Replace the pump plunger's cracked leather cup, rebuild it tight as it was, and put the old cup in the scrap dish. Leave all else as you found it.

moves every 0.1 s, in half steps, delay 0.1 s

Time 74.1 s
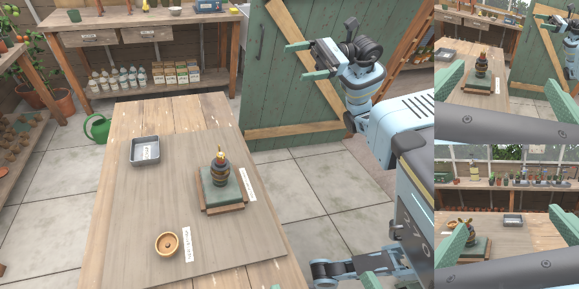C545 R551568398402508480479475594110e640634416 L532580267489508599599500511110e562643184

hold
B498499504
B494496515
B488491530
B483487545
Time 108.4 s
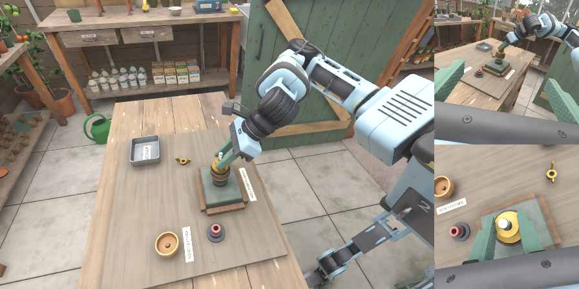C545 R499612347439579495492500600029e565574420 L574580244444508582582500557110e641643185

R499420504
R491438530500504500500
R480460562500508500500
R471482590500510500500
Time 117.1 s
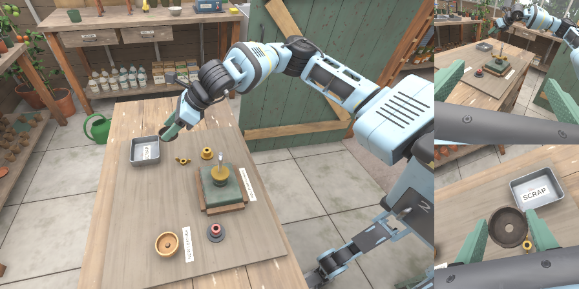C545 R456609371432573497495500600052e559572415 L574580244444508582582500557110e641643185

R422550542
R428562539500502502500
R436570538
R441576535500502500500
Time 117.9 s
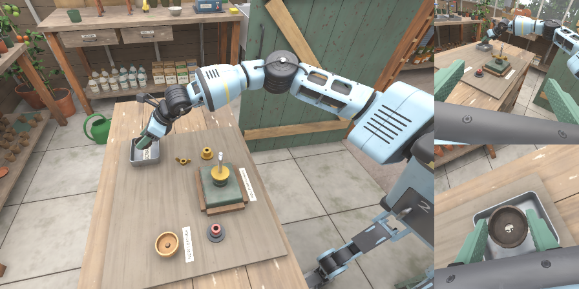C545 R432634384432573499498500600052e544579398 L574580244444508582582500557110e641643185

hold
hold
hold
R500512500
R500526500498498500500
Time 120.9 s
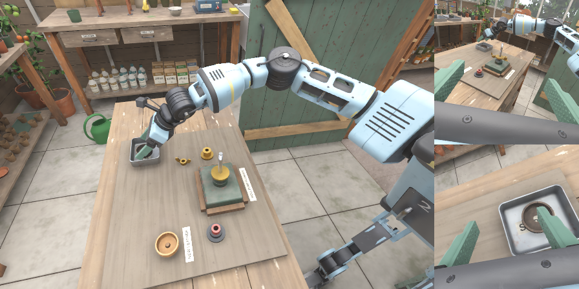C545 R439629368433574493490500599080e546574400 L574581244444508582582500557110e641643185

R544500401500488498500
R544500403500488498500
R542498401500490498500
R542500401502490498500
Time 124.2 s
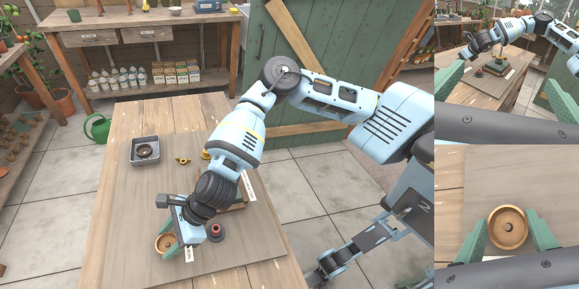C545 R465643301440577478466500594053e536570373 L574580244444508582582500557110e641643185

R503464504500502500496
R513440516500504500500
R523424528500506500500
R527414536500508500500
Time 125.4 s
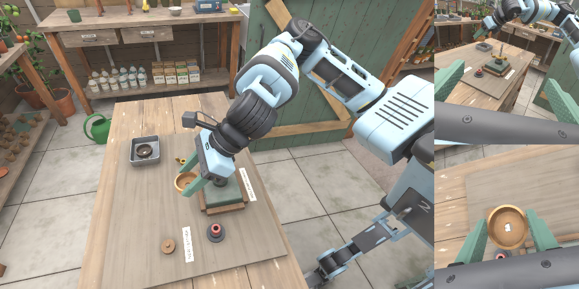C545 R482602325437576488481500598052e555556402 L574580244444508582582500557110e641643185

R559490581502512500500
R559498579502510500500
R553504572500510500500
R535514549
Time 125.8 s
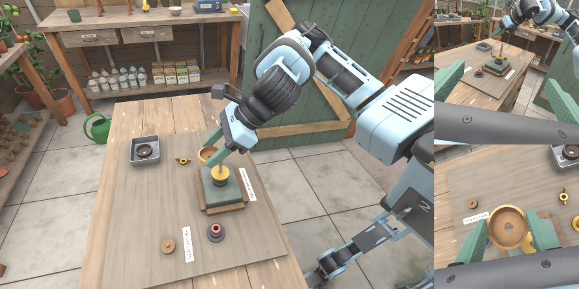C545 R495599342436577493489500599052e564565417 L574580244444508582582500557110e641643185

R517522526502504500500
R506518509
hold
hold
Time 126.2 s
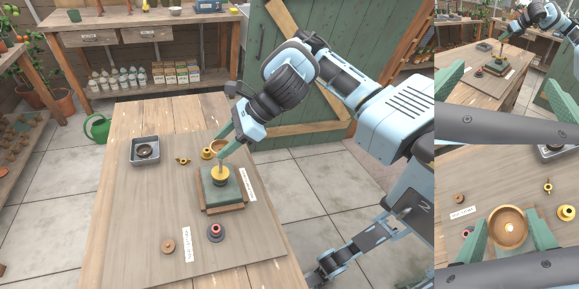C545 R498603347436577495492499600052e566569420 L574580244444508582582500557110e641643185

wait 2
R498500502
R500504502
R500508502
R500514500
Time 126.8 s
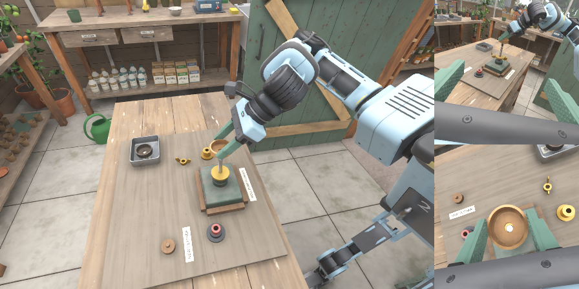C545 R499603347436577495492499600052e566569420 L574580244444508582582500557110e641643185

R500516500
R500510500
hold
hold
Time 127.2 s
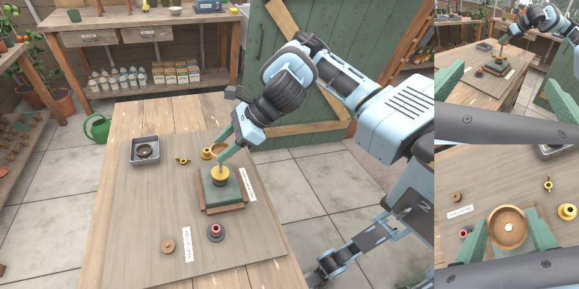C545 R498606347436577495491499600052e566570420 L574580244444508582582500557110e641643185

R500520500
R500540500
R500556500
R500562500498500500505
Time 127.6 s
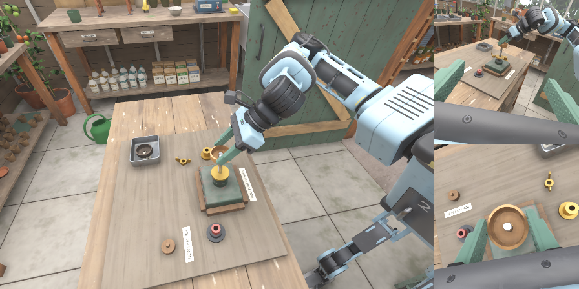C545 R498610347435576495492499600053e566572421 L574580244444508582582500557110e641643185

R500568500
R500554500
R502538500
R502522500
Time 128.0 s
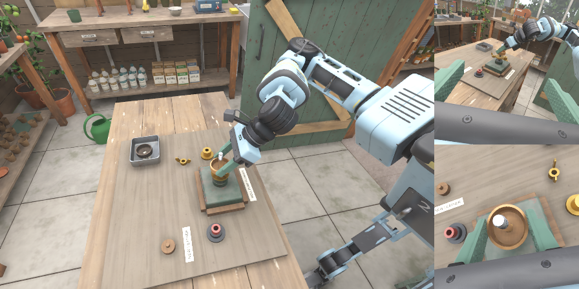C545 R498623347436576495492500600052e565576421 L574580244444508582582500557110e641643185

hold
R500502500500500498500
hold
hold
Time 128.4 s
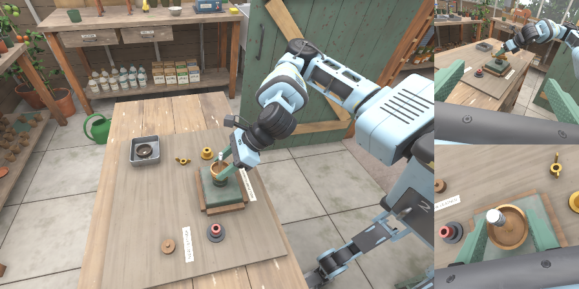C545 R499625347436577495491500600052e565576421 L574580244444508582582500557110e641643185

R500500500500500500520
hold
hold
hold
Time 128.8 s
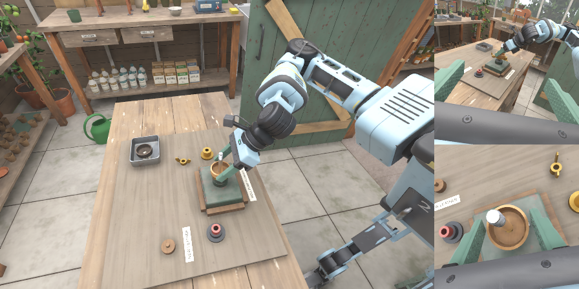C545 R499625347436577495491500600069e565576421 L574580244444508582582500557110e641643185

hold
hold
R506494499
R512486500
R523474502
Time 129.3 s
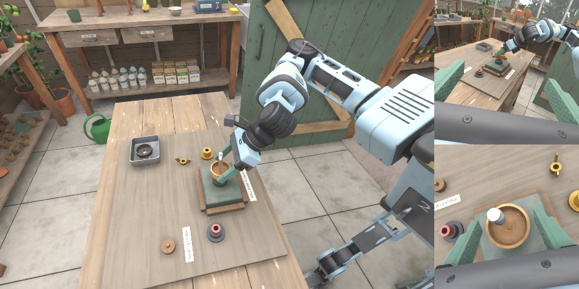C545 R500624347436577495491500600072e565576421 L574580244444508582582500557110e641643185

R532464511
R533464537500504500500
R522470567500510500480
R497488590500514498500
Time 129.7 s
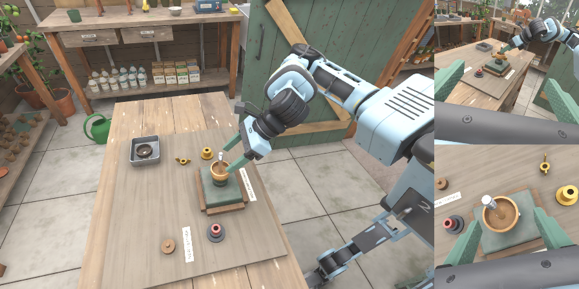C545 R506617355436577496495500600063e572586427 L574580244444508582582500557110e641643185

R472508596502514498500
R451522592502514498500e528558511
R440532584500516498500e519528507
R445552569500520498500
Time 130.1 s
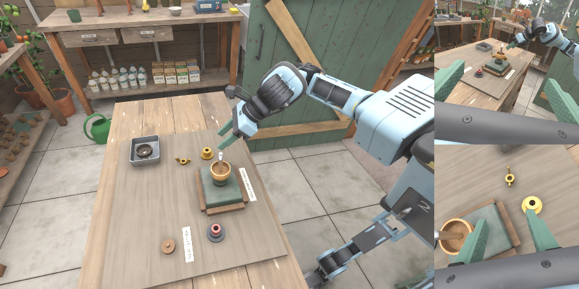C545 R497621374438578503505500600052e578599430 L574580244444508582582500557110e641643185

R455566555500522498500
R473564533500520498500
R490548514500516500500
R498524502
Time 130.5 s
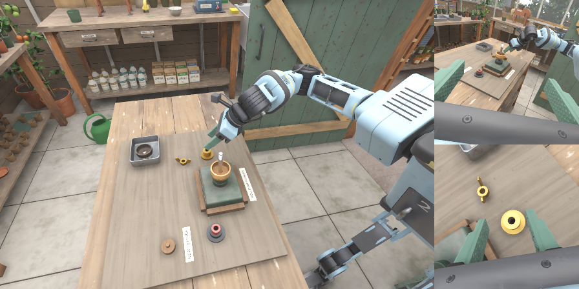C545 R491633382440579512520501598052e579600431 L574580244444508582582500557110e641643185

hold
hold
R496512503
R492526503
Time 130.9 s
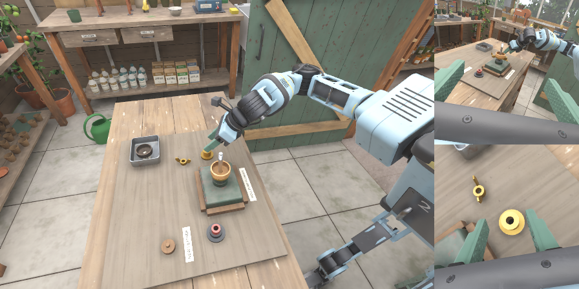C545 R491635383440579512520500598052e579600430 L574580244444508582582500557110e641643185

R490538504502502498500
R489540504
R490530502
R494518501
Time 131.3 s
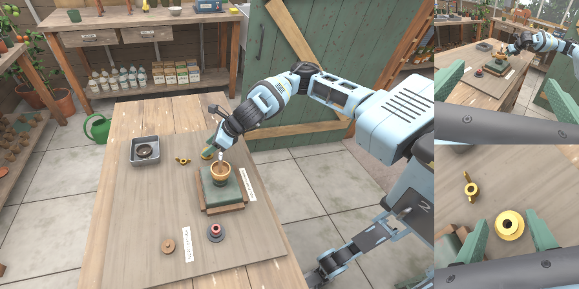C545 R488642383440579513521499598052e577597430 L574580244444508582582500557110e641643185

R498508500
hold
hold
R500500500500500500460
R500500500500500500460
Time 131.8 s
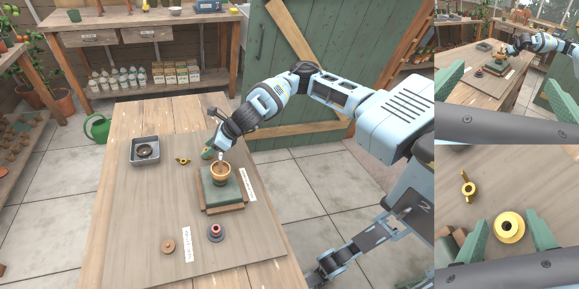C545 R488643383440579513521499598051e577597430 L574580244444508582582500557110e641643185

R500500500500500500460
R500500500500500500469
hold
hold
R500484500
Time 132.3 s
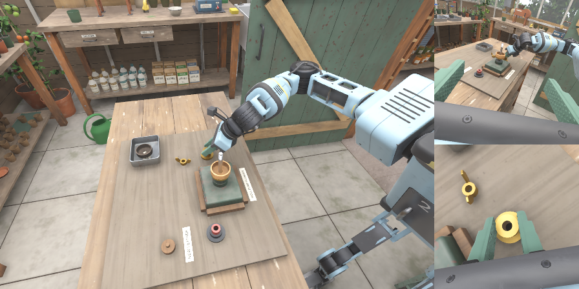C545 R488643383440579513521499598029e577597430 L574580244444508582582500557110e641643185

R500464500
R500432498500496502500
R501408496500492502500
R501396494500490500500
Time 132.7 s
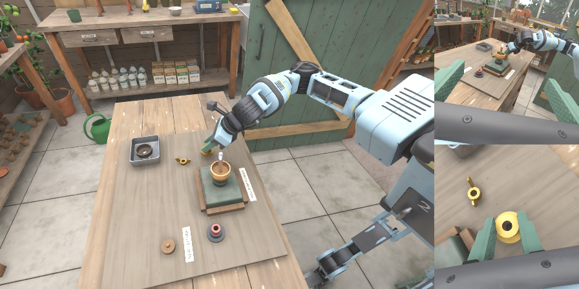C545 R488633383440579512519499598029e577597430 L574580244444508582582500557110e641643185

R501392492500488500500
R504394487500488500500
R506400477500488500500
R512412455500486502500
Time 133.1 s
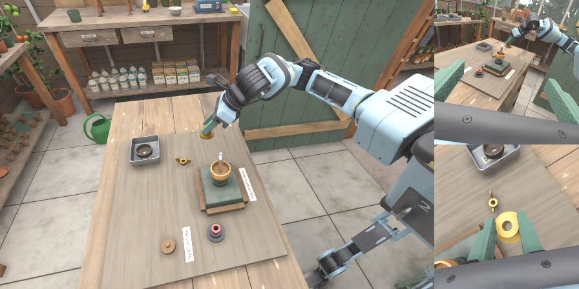C545 R489611381439579507511500599029e574590429 L574580244444508582582500557110e641643185

R520426431500484502500
R528454414500486500500
R529478401500486500500
R531494399500486500500e474442470
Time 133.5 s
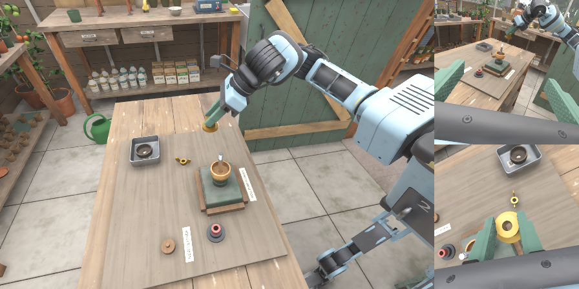C545 R493597365439579501500500600029e570575424 L574580244444508582582500557110e641643185

R530500407500488500500
R521512433500492498500
R512520463
R504516487498498500500
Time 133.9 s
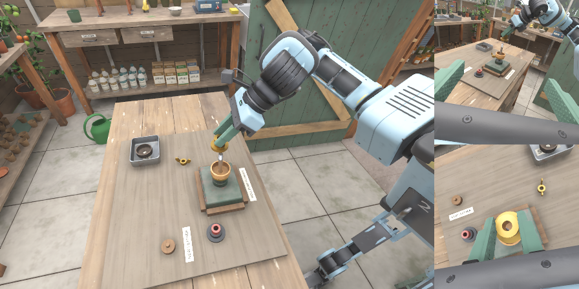C545 R498599348439579496493499600029e565567419 L574580244444508582582500557110e641643185

hold
hold
hold
hold
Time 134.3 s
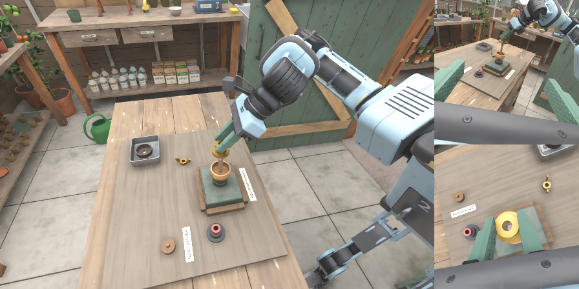C545 R499600347439579495492500600029e566568419 L574580244444508582582500557110e641643185

hold
R500502500
R500506500
R500512502
R500516502
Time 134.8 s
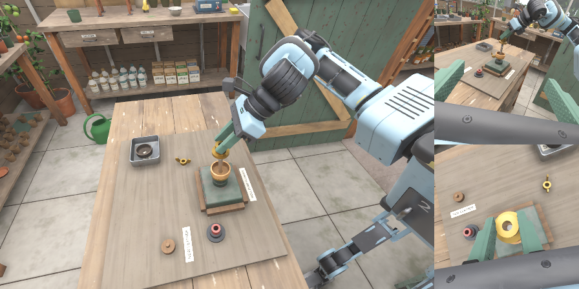C545 R499602347439579495492500600029e566568419 L574580244444508582582500557110e641643185

R502526500
R502538500
R500552500
R500558500
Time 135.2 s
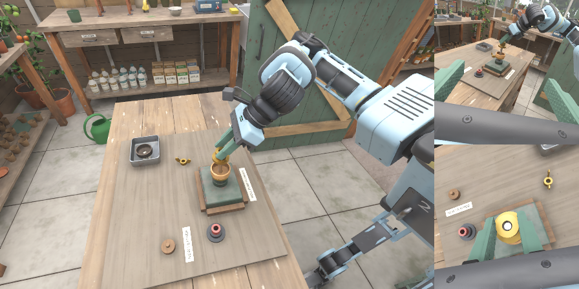C545 R499610347439579495492500600029e565571420 L574580244444508582582500557110e641643185

R500556500
R502548500
R502534500
R500520500
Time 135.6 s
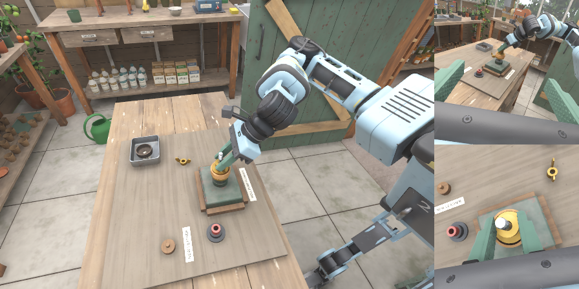C545 R499620347439579495492500600029e565574421 L574580244444508582582500557110e641643185

R500508500
hold
R502502500
hold
R500504500500500498517
hold
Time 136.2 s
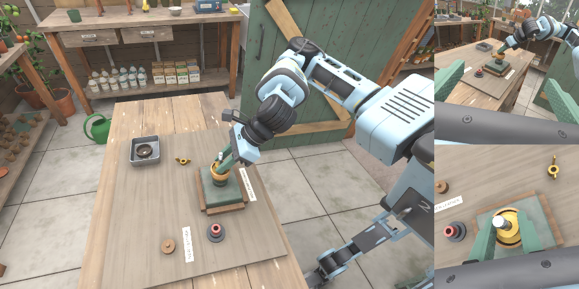C545 R499621347439579495492500600029e565574421 L574580244444508582582500557110e641643185

R500502500500500500500
hold
hold
hold
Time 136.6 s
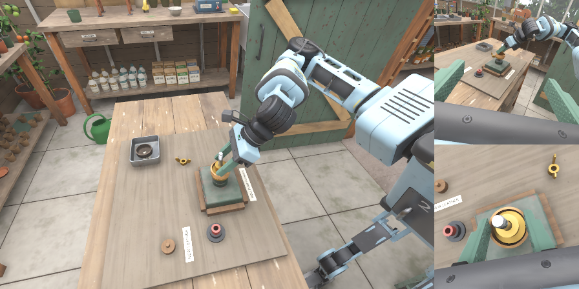C545 R499622347439579495492500600046e565575421 L574580244444508582582500557110e641643185

R504494501
R513486502
R525474502
R532464498
R536462473500496500500
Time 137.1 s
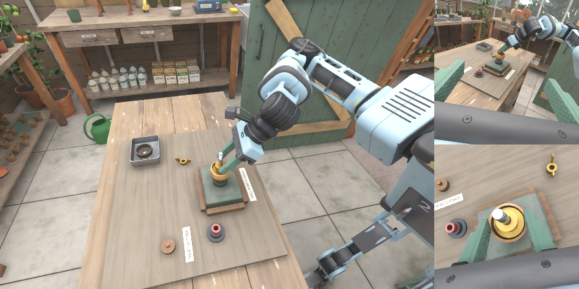C545 R502618348439579495492500600046e566575422 L574580244444508582582500557110e641643185

R533468444500492500510e478456469
R518486420502490500500
R498504409502488498500
R476516409500486498500
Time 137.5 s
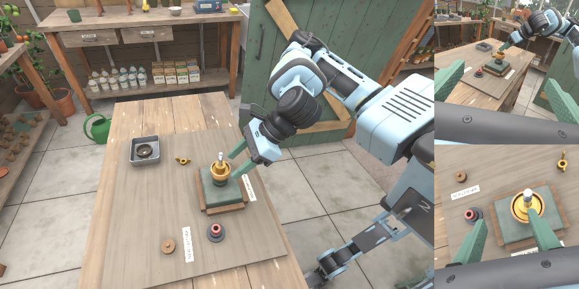C545 R508613335439579492486499599056e560563412 L574580244444508582582500557110e641643185

R464526413500486498500
R464544423500486498500
R469560436498484500500
R476576457498482500500
